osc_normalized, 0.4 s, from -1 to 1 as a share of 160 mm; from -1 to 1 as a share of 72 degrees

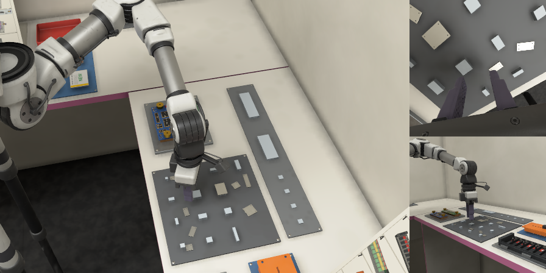R 580 -157 54, 0 1 -100, -48 -88 0, 36. Base. Camera 389 -861 1018, 21 65 -73, 95 -31 0

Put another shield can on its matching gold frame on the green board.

[-0.118, -0.446, -0.089, -0.001, 0.001, -0.071, 0.35, 0.000, 0.000, 0.000]
